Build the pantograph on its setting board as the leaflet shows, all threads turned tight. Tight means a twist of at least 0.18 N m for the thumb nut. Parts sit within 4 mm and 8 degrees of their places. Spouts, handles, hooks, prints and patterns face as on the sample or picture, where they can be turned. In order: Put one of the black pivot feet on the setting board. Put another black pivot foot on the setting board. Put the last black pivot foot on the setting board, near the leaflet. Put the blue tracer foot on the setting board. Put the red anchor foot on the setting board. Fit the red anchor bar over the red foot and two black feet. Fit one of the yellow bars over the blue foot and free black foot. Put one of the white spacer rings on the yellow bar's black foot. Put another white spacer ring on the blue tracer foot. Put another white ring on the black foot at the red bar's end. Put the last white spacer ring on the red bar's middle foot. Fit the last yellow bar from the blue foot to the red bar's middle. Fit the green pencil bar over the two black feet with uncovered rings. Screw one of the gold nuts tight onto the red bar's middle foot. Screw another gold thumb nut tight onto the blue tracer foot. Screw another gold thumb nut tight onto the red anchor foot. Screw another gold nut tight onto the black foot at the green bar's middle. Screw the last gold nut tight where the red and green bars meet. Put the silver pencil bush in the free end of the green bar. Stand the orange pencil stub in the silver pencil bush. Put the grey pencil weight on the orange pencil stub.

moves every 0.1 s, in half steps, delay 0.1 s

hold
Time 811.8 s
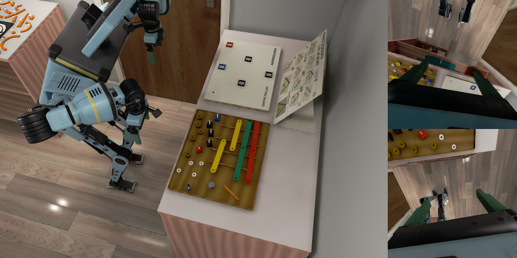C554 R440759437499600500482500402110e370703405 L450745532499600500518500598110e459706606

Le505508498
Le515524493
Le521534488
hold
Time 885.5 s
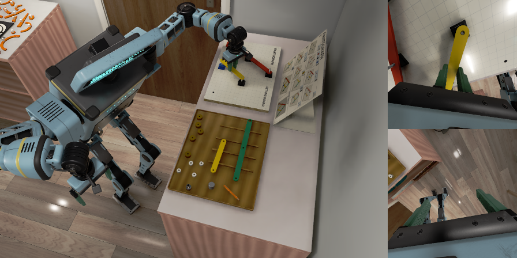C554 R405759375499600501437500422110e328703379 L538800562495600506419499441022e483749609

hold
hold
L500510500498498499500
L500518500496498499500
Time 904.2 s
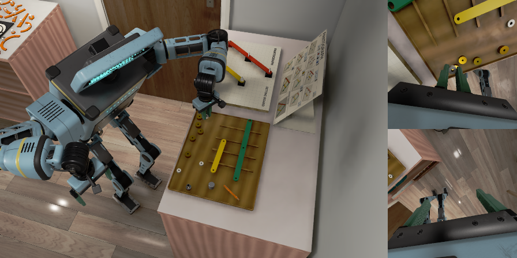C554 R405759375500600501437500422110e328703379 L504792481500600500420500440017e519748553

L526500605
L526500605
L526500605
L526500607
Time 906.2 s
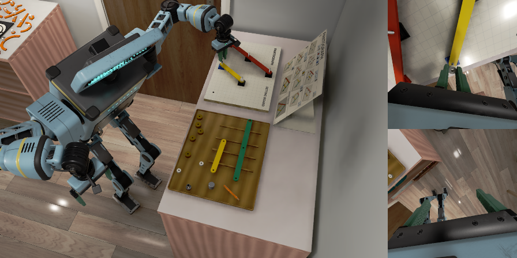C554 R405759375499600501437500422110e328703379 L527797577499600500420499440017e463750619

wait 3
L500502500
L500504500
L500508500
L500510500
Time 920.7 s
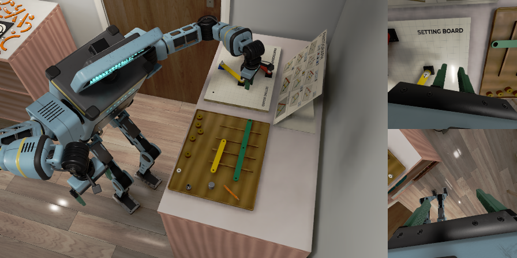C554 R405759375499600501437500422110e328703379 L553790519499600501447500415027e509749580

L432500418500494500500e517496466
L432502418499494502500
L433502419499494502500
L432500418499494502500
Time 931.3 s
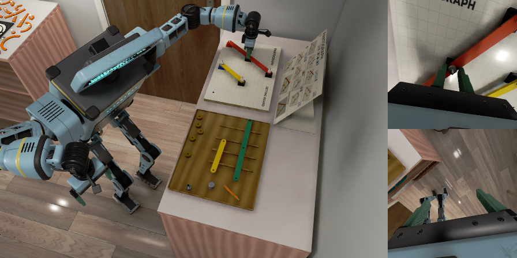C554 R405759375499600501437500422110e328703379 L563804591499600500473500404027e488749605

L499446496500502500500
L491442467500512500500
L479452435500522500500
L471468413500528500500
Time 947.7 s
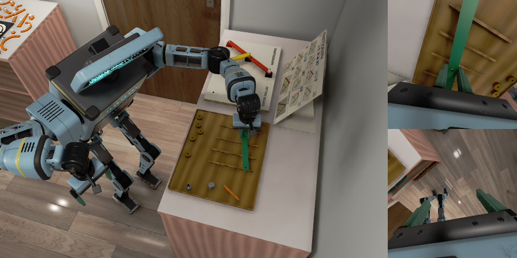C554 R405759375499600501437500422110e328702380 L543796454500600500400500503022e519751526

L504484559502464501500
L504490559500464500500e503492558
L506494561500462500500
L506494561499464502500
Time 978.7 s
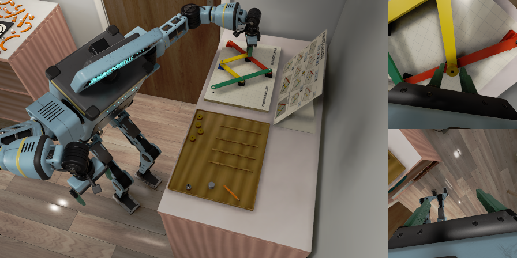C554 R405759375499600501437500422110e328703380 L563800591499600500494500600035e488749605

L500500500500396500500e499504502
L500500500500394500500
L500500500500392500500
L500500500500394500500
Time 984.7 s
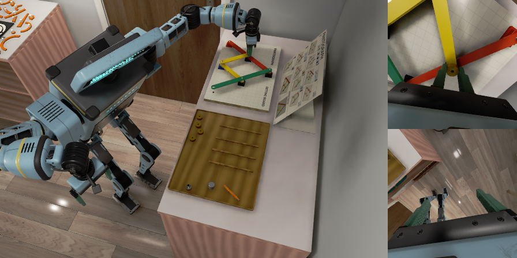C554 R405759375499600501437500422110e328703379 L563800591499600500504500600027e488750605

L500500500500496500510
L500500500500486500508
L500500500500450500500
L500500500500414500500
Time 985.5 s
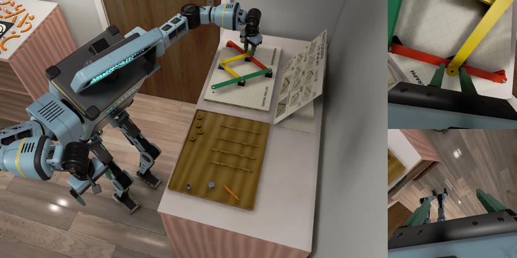C554 R405759375499600501437500422110e328703379 L563800591499600500427499568035e488749605

L500500500498394499500
L500500500498392499500
L500500500500392500500e500506500
Re501496503 L501500498500392500500
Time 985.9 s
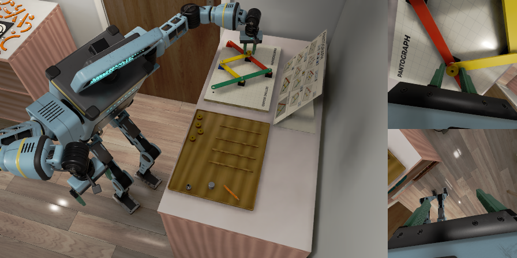C554 R405759375499600501437500422110e328703379 L563800591499600500400499494035e488749605

Re501492503 L501500498500394500500e500504500
L500500500500392500500
L500500500500394500500
L499500502500392500500
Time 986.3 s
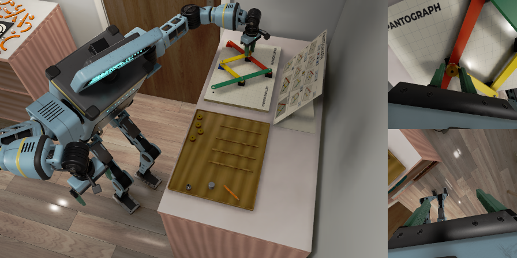C554 R405759375499600501437500422110e328703379 L563800591499600500435499424035e488750605

L500500500500392500500
L500500500500394500500
L500500500500394500500
L500500500500394500500
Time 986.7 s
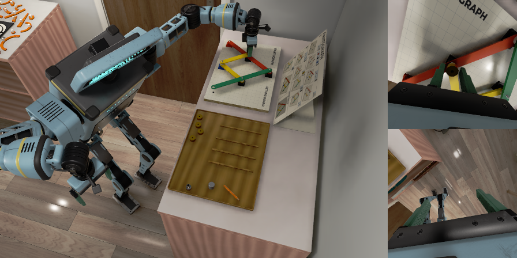C554 R405759375499600501437500422110e328703379 L563800591499600500510500401035e488749605

L500500500500394500500
L500500500500392500500
L500500500500394500500e500506500
L500500500500394500500
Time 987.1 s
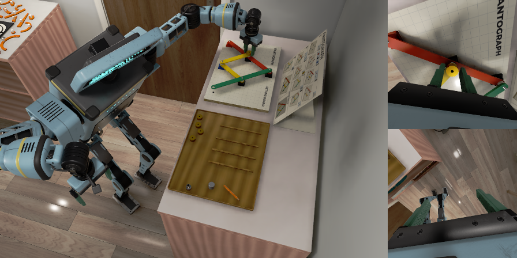C554 R405759375499600501437500422110e328703379 L563800591499600500579501438035e488749605

L500498500500394500500
L500500500500392500500
L500502500500392500500
L500500500500394500500
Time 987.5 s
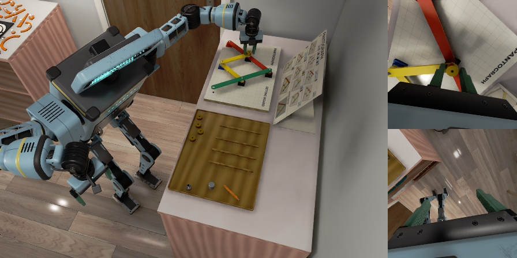C554 R405759375499600501437500422110e328703380 L563800591499600500599501514035e488749605

L500500500500394500500
L500500500500400500489
L500500500498426499500
L500500500498468499500
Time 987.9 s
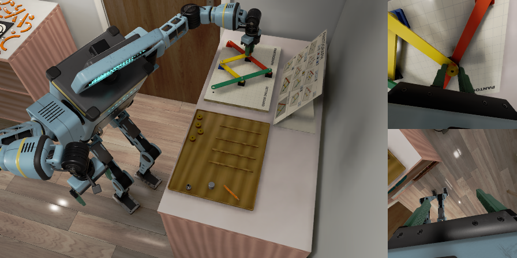C554 R405759375499600501437500422110e328703380 L564800591499600500563500578027e488749605

L500500500500526500500
Re501500498 L500500500500574500495e503508499
L500500500500596500500
L500500500500602500500
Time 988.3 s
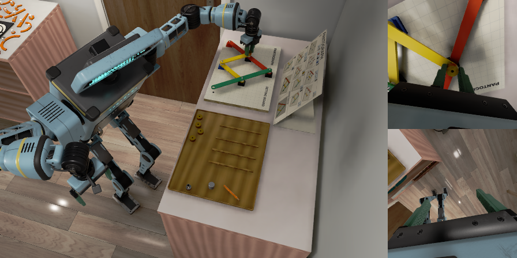C554 R405759375499600501437500422110e328703379 L563800591499600500581501558027e488749605

L500500500500600500500
L500500500500600500500
L500500500500600500500
L500500500500600500500
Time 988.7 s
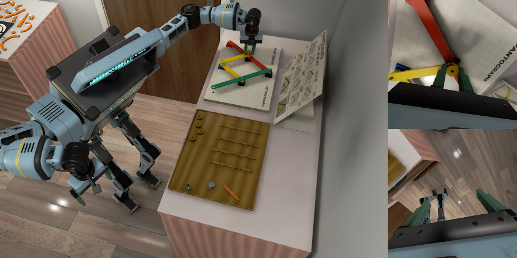C554 R405759375499600501437500422110e328704379 L563800591499600500599501486027e488749605

L500500500500600500500
L500500500500592500500
L500500500500558500500
L500500500502522501500
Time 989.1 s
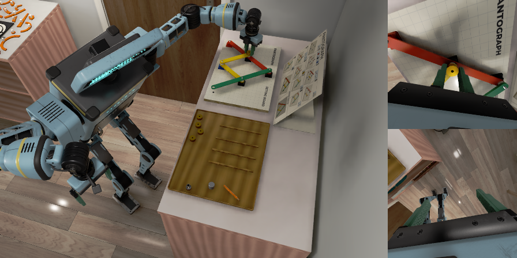C554 R405759375499600501437500422110e328704379 L563800591499600499568500427027e488749605

hold
hold
L500500500500540500500
L500500500500572500500
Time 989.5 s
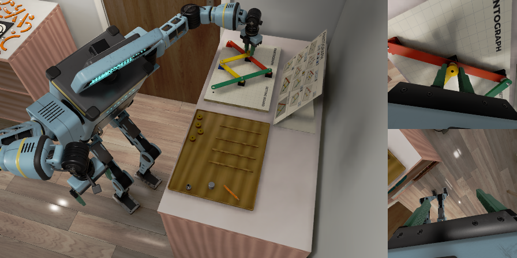C554 R405759375499600501437500422110e328704379 L563800591499600500562500422027e488749605

L500500500500554500500
L500500500500522500500
L498500499501508498500
hold
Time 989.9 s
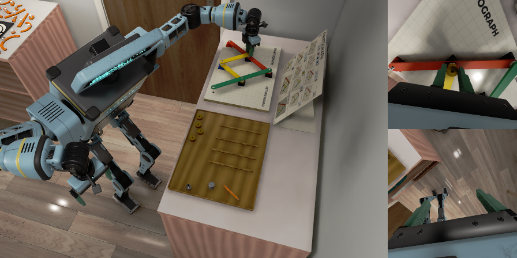C554 R405759375499600501437500422110e328704379 L564800591499600500536500407028e488749605

L498500499500502500500
L498500499499508502500
L498502499499540502500
L500502500500568500500
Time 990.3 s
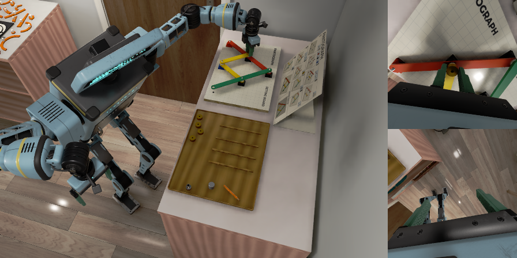C554 R405759375499600501437500422110e328704379 L563800591499600500530500405028e488749605

L500500500500554500500
hold
hold
hold
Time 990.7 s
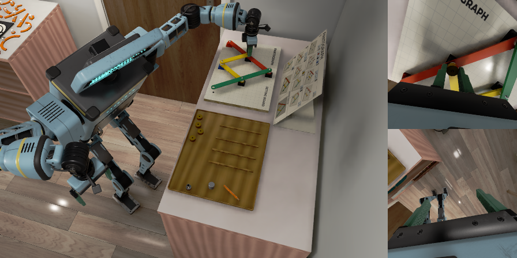C554 R405759375499600501437500422110e328704379 L563800591499600500502500400027e488749605

L502500501500504500510
hold
hold
hold
hold
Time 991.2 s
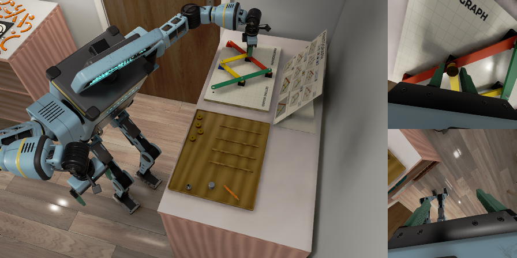C554 R405759375499600501437500422110e328704379 L563800591499600500500500400037e488749605

hold
L497476497
L493454489
L474462459
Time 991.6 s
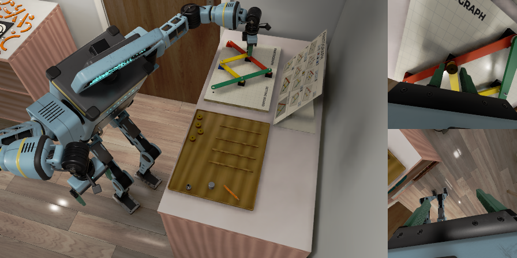C554 R405759375499600501437500422110e328704379 L563796590499600500500500400037e488749605

L456484427
L445494410e482500515
L444498408e488504509
L445500410
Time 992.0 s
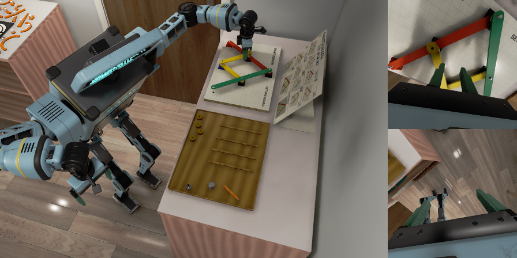C554 R405759375499600501437500422110e328703379 L554793575499600500500500400037e486748607

L445500410
L444500408
L445500410
L445502410
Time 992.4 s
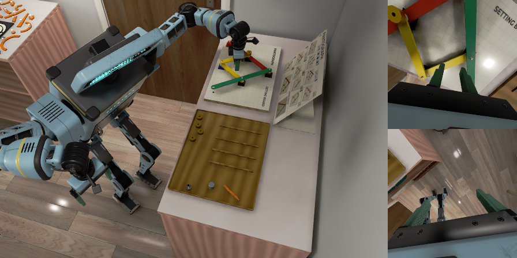C554 R405759375499600501437500422110e328703379 L542792555499600501500501400037e486748607

L446502408
L446500408
L445500410500500500503
L445500410
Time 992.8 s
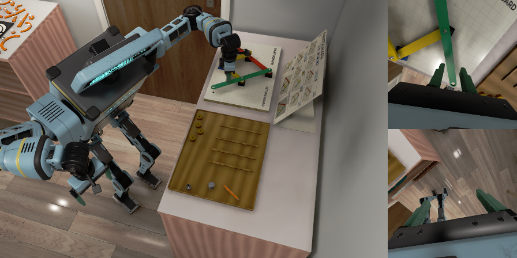C554 R405759375499600501437500422110e328703379 L530793535499600501500501400037e492749602

L445500410
L445500410e551510442
L445500410e551504435
L445500410
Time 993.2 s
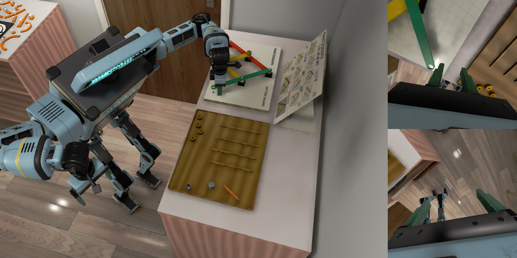C554 R405759375499600501437500422110e328703379 L518793515500600501500501400040e502752591

L445500410
L445500410
L447502411
L445502410
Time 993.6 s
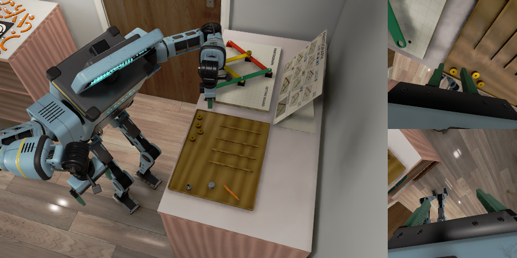C554 R405759375499600501437500422110e328704379 L506793496500600501500501400040e513753572

L443504410
L445512410
L448522413e509508397
L452536421e503514410
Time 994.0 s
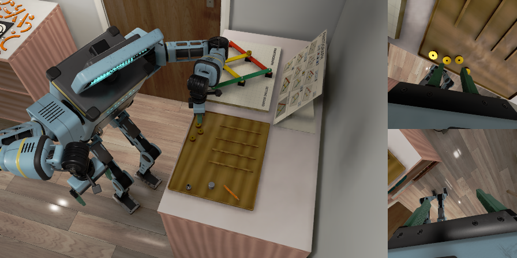C554 R405759375499600501437500422110e328704379 L494795476500600502500502400040e519756549

L460548433
L473550456
L488538481
L498524495
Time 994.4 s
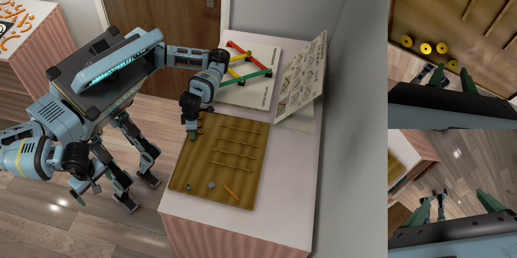C554 R405759375499600501437500422110e328704379 L487804463500600502500502400040e519760532

L500512500
hold
hold
hold
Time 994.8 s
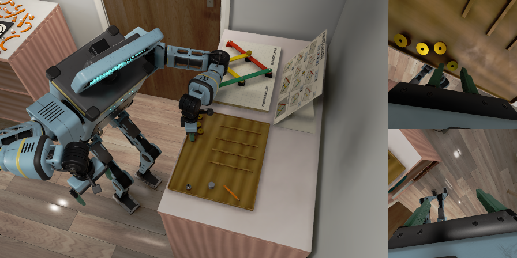C554 R405759375499600501437500422110e328704379 L487807463500600501500501400040e519762532

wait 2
L500520500
L500538500
L500532500
L500518500
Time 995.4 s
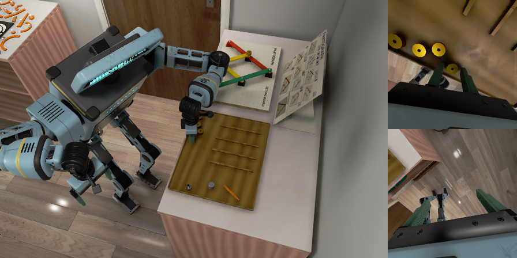C554 R405759375499600501437500422110e328704379 L487812463500600501500501400040e519764532

L500508500
hold
hold
L500500500500500500483
hold
